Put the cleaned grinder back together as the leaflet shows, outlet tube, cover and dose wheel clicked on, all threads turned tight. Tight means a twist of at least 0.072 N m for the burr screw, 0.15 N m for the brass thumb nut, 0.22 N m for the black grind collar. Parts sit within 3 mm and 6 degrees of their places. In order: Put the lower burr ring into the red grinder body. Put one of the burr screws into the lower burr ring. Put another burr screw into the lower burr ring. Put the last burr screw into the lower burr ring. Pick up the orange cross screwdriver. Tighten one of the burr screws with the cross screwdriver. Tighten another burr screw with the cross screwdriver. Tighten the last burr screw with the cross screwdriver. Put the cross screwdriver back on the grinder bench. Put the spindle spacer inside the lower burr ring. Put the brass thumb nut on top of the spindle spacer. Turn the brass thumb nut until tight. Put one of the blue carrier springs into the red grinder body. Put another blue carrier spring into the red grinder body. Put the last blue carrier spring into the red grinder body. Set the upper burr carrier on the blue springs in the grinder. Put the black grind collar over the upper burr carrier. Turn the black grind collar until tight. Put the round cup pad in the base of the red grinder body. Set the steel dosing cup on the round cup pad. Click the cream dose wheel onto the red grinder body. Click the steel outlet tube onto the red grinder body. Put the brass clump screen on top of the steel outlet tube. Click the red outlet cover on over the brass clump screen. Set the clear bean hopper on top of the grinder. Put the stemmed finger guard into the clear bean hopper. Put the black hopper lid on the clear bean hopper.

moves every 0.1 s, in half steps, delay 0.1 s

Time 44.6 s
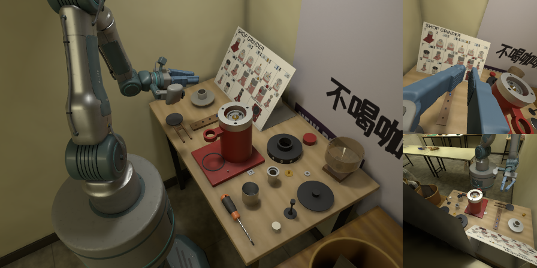C547 R474676490587531539541500409011e418567431

B494571500
B494567500
B495563500
B495557500
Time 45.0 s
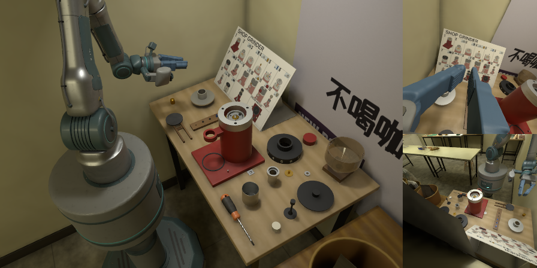C547 R463676516587531539541500409011e406567457

B496549500
B496541500
B497533500
B498524500
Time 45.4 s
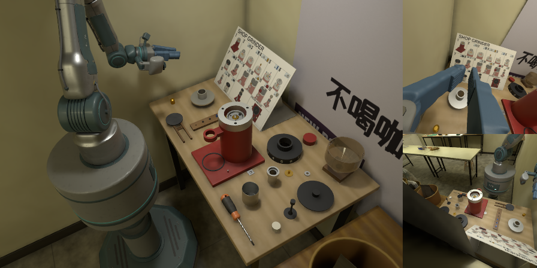C547 R455676533587531539541500409011e398567475

B499515500
hold
hold
hold
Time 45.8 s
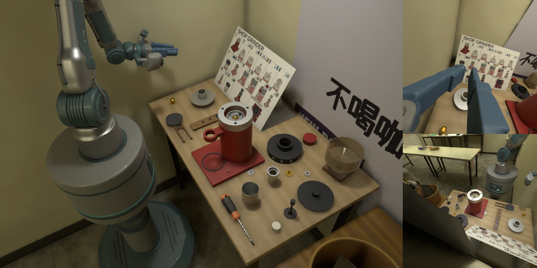C547 R453676538587531539541500409011e395567482

hold
hold
hold
hold
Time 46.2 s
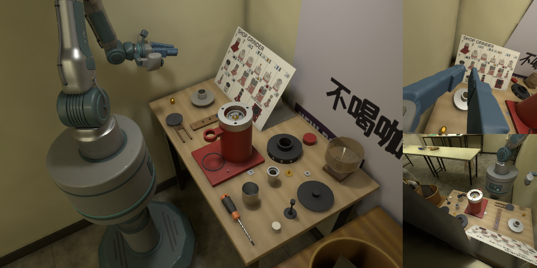C547 R453676538587531539541500409011e395567482

R505504485500504500500
R513514471500508500500
R527536451499520497500
R535556435499530497500
R539572423497542497500
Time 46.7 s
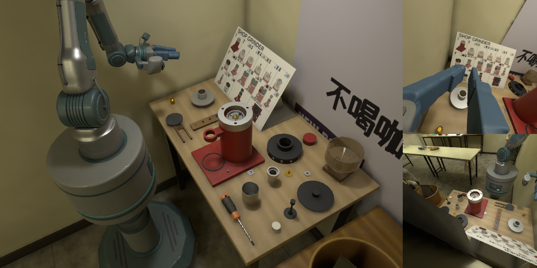C547 R455679533589530534535500406011e396569485

R542578417497550497500
R541584416497556495500
R539586416497558495503
R535588418496560497500
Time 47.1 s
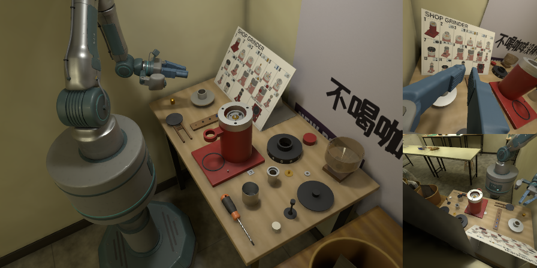C547 R464695518596529503504498400011e401583502

R532588422494560498500
R530592425494560498500
R527596431496556498500
R523596440498548498500
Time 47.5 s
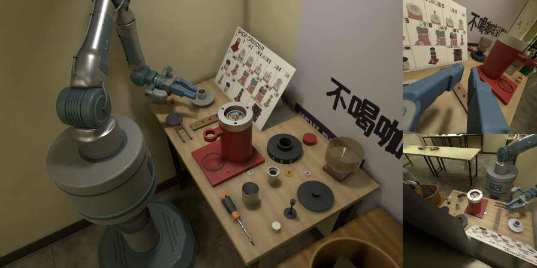C547 R471714503590526464464495407014e411603514

R517590451498540500500
R510574465498528501500
R506556481498518501500
R501534491500510500500
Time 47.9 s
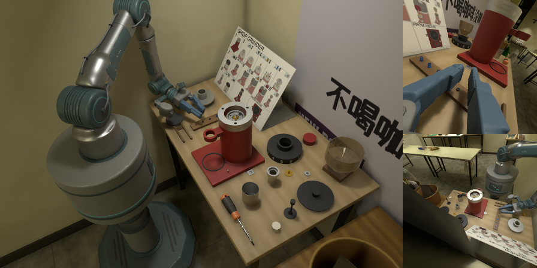C547 R475732493575524439438493422014e423623520

R500516496
R500504496
hold
hold
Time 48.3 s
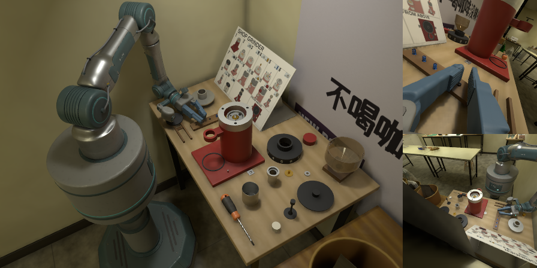C547 R476737492572524435435493425014e425628521

hold
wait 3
R502502504
R506506508501500502500
R507510510
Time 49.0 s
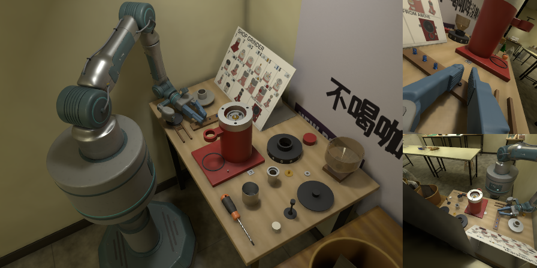C547 R476738493572524435435493424014e425628521

R504510505
R500508500
R499506498
hold
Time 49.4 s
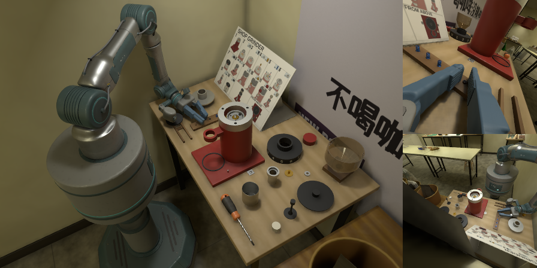C547 R477740494572525435435493425014e426630521

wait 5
R500498500
hold
R502498499
hold
hold
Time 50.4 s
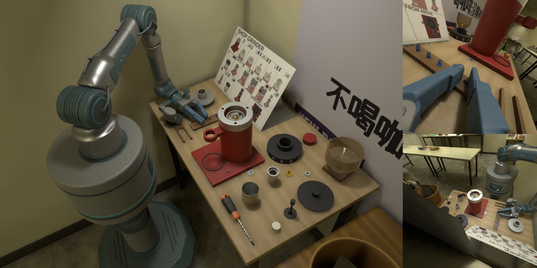C547 R477740494572525435435493424014e426631521

R499500498500500500493
hold
hold
hold
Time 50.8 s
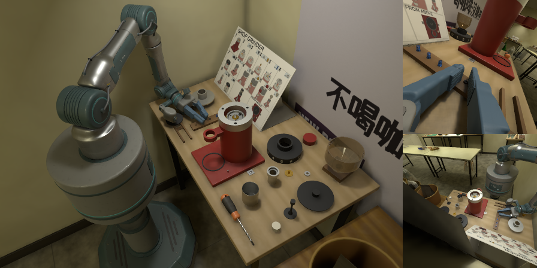C547 R477740494572524435435493424013e426631521

hold
hold
R499492498
R499482498
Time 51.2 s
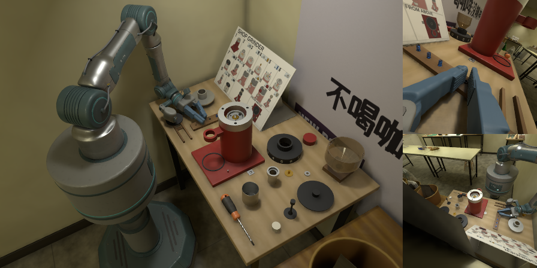C547 R477740494572524435435493425007e426631521

R501464493500502500500
R503446488500506500500
R510418478502516499500
R514392467502526499500
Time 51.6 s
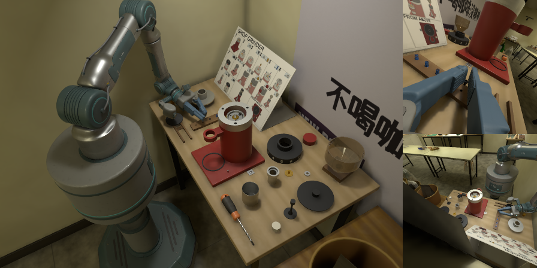C547 R478733493571525434433493426007e426625519

R519376454504534498500
R522374447504540500500
R527376441503546498500
R530380437502548499500
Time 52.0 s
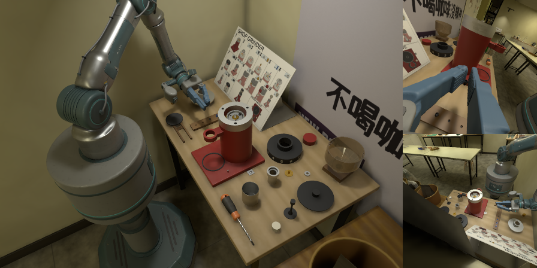C547 R483706483550527418415495447007e434601504

R533388430503550497500
R537394422502550497500
R544404414502550497500
R548416407502548496500
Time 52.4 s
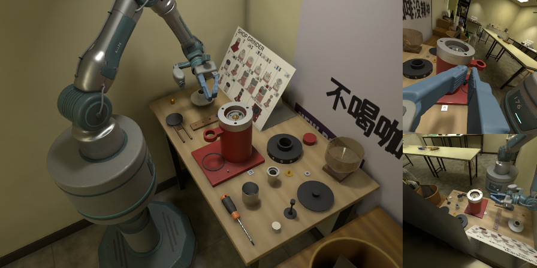C547 R491685468520530407402497478007e443588487

R556438397501546496500
R559462393501542496500
R556498401500534498500
R544528420498524498500
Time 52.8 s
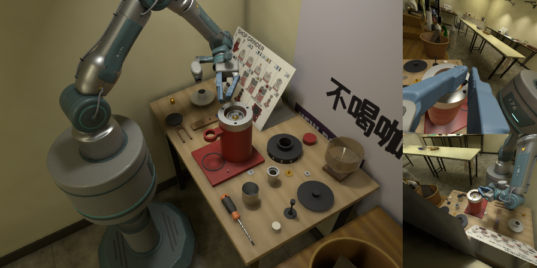C547 R501677450495531405400499505007e452586475

R527544450498514498500
R513542473
R501528490
R498518496
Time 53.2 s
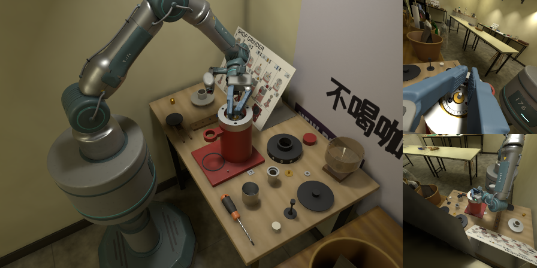C547 R506685441486531406401499514007e461592470

hold
hold
hold
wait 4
R498500500
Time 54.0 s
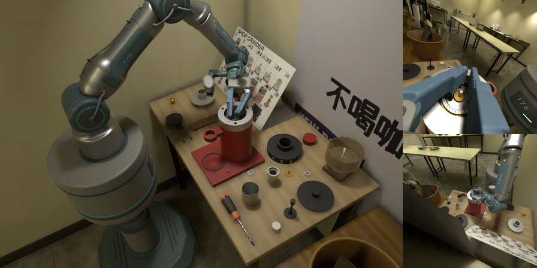C547 R506686441487531406401500514007e462594470

hold
hold
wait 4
R504500498500498500500
R510504497500496500500
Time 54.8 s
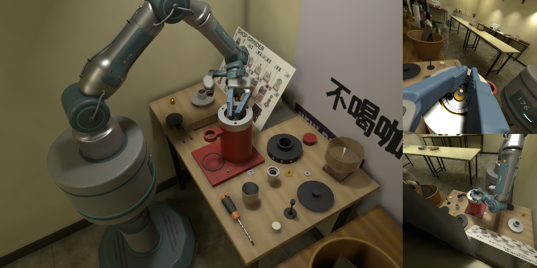C547 R506687442487531406401500514007e462594470

R510506497500494500500
R506506499
R500504500
hold
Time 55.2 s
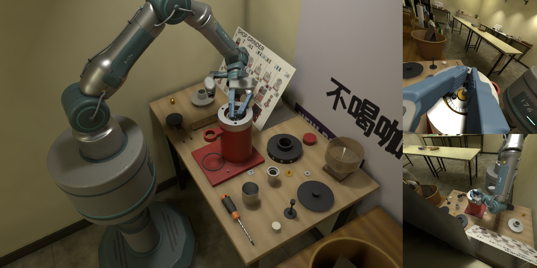C547 R508688441490530405401499511007e463595471

R498498498
R498496498502500498500
hold
hold
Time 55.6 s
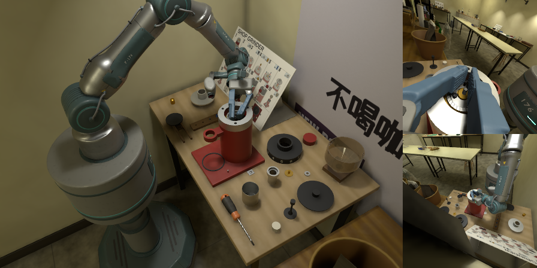C547 R508688442490531405401500511007e463595471

hold
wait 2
R498500498
R498502498
R498502496
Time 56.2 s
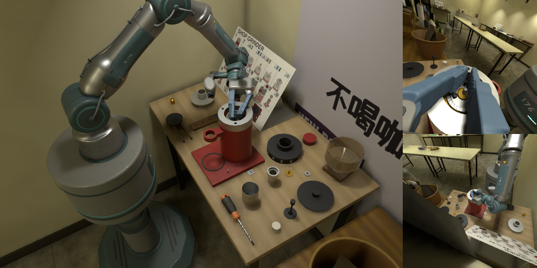C547 R508689442490531406401500511007e463595471

R498502496
hold
R498502498
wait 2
R498500498500500502505
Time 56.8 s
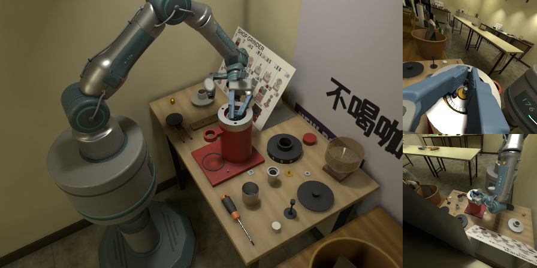C547 R508689441490531406401501511007e463595471

hold
hold
hold
R502498498
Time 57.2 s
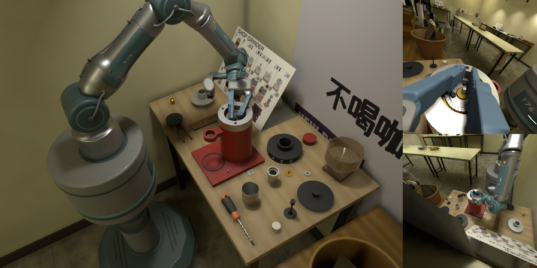C547 R507689441490531406401500511011e463595471

R502492498
R502482498
R498472498
R496470498
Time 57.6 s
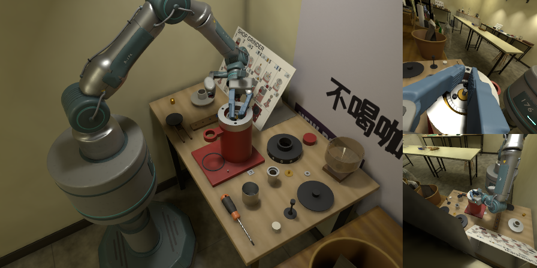C547 R508687441490531406401500511012e463594470

R496478498
R498488498
hold
hold
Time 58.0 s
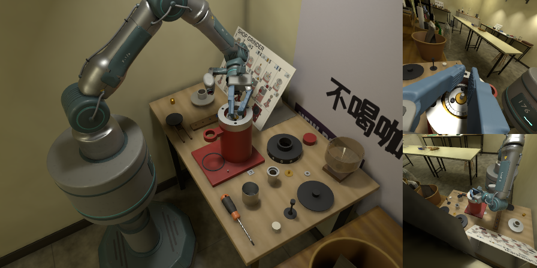C547 R508684441490531406401500511012e461592470

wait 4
R493492513500498500500
R484488527500492500500
R472482556498484500500
R460482580498476500500
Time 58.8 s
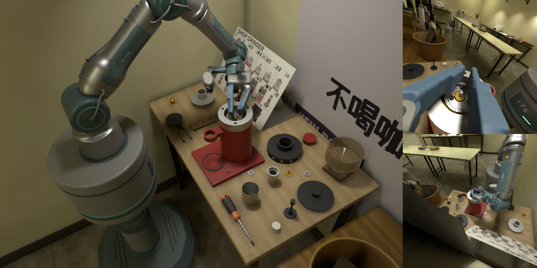C547 R506683445493531405400500507012e458590473

R452492601498466502500
R447508607498460502500
R449530603496454504500
R456548597497452504500
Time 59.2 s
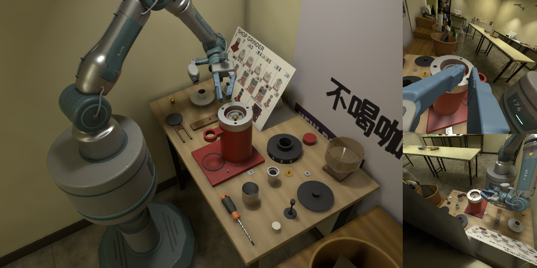C547 R496682465516529406401499483012e445589486

R463570587497450503500
R469584576497450501503
R473598563497448501503
R477604555498450503503
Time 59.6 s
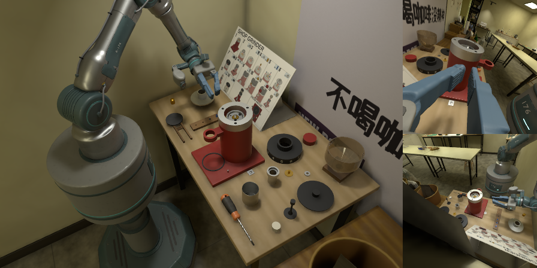C547 R490695481543527414411496454012e437595498

R481612548497452503500
R486616541498454501500
R488614532498460501500
R489604526498466501500
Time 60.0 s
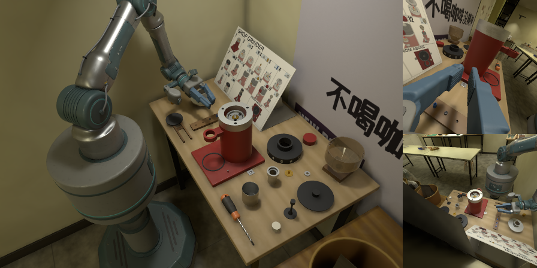C547 R486717492569525432431494428015e431610511

R493584518500476500500
R494560513501484502500
R495534506501490502500
R499516502
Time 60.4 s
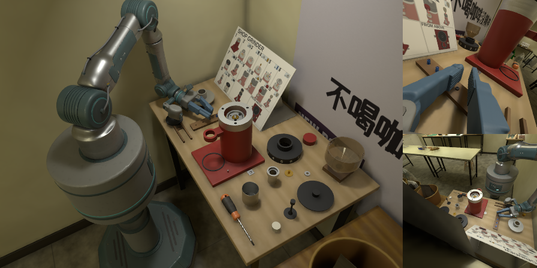C547 R484735496580523445445493417015e428626519

R500506498
hold
hold
hold
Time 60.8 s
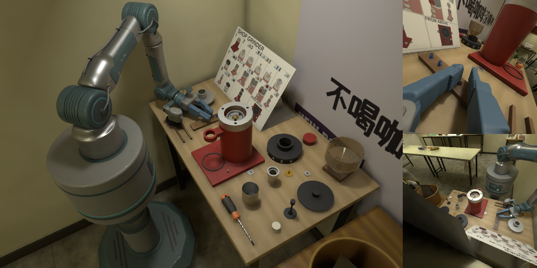C547 R484738497582524447447493415015e428628520

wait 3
R503502503502500500497
R506506507502500500497
R508510506
R504510501
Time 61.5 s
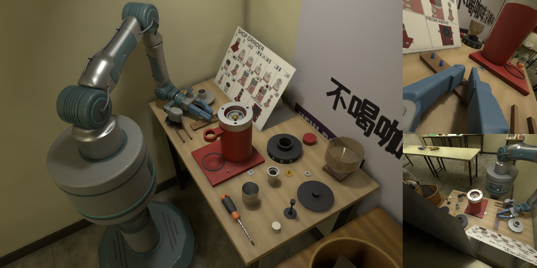C547 R485738498581524447447493415012e428629520

R502508499
R500504500
R498502499
R498502499
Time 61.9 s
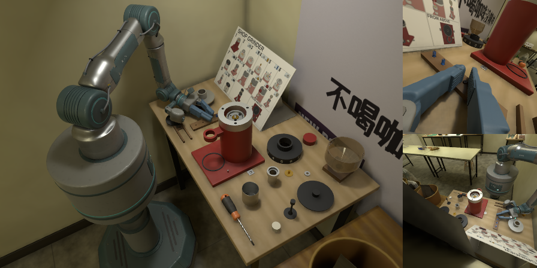C547 R486740498581524447447493415011e429631520

hold
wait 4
R498498501
hold
R500498500
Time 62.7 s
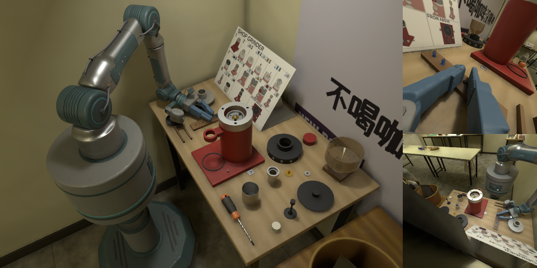C547 R486740498582524447447494415011e429631520

R500500500
hold
R499500498500500500496
hold
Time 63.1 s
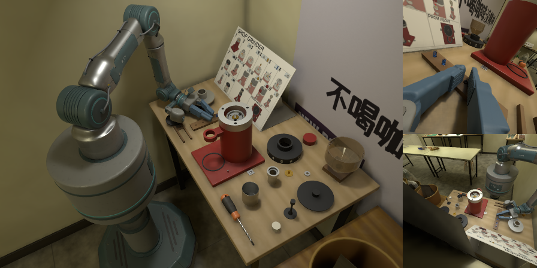C547 R486740498582524447447493415011e429631520

hold
hold
hold
R499498498500500500497
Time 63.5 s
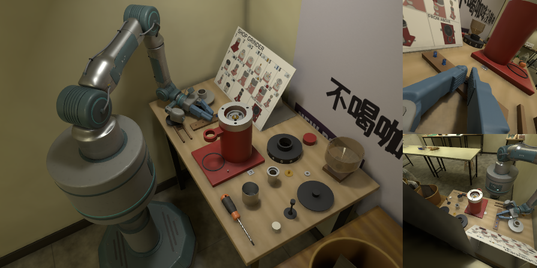C547 R486740499582524447447494415007e429631520

hold
hold
R497492497
R497484497
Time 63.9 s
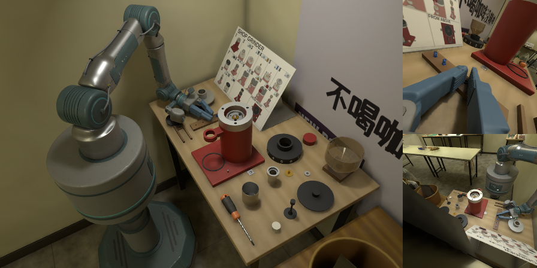C547 R486740499582524447447493415007e429631520

R496472493501504498500
R492462486503514495500
R487446471508534491500
R480430458511554485500
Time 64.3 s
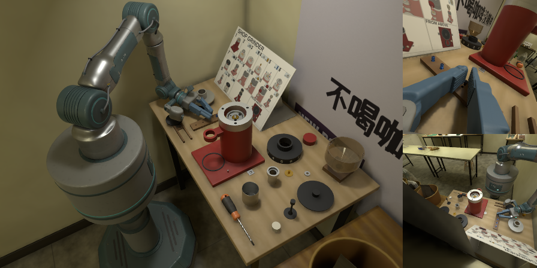C547 R485736497580524445444495417007e428627519

R478422448514570481500
R478424447513578479500
R480426447513586477500
R480428451511590478500
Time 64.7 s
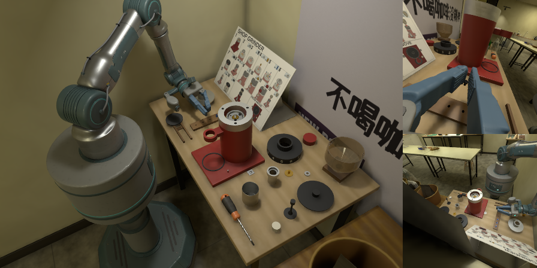C547 R481720487547523415412511454007e437616511

R484432451508592479500
R485434454508594482500
R489436457506596484500
R489436460507598485500
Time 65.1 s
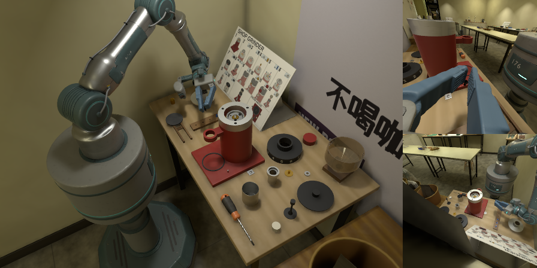C547 R478709479499526403403524507007e448612501

R492438463507600487500
R498438463507600490500
R504438466510600495500
R509440465510598497500
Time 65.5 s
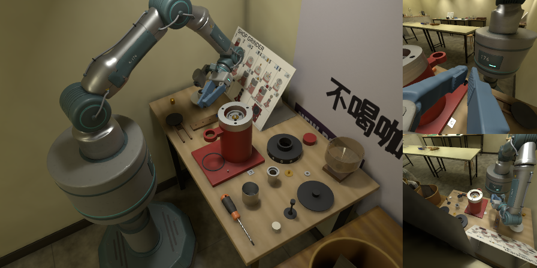C547 R477697472442534425431529566007e463605481

R516440466512596500500
R526442465514594502500
R537444464519590502500
R546452462522586503500
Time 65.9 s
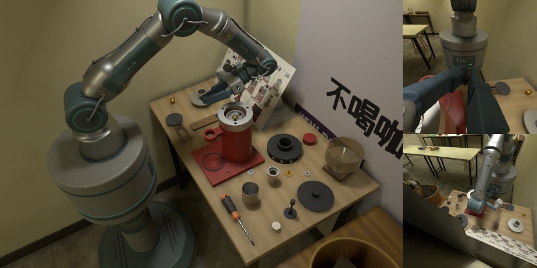C547 R481686466410539479487522597007e472597455

R560466463523582502500
R575484466523574504500
R575506476521560503500
R565524488518546502500
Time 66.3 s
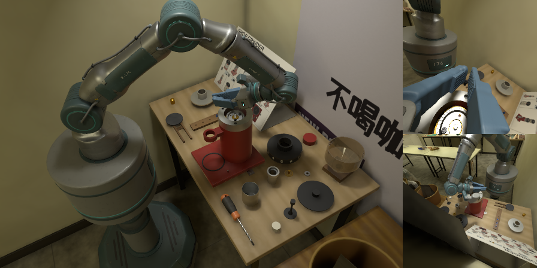C547 R493679458414536537542507590007e475595431

R542532498510528500500
R520532502504514499500
R504524505
R497516503
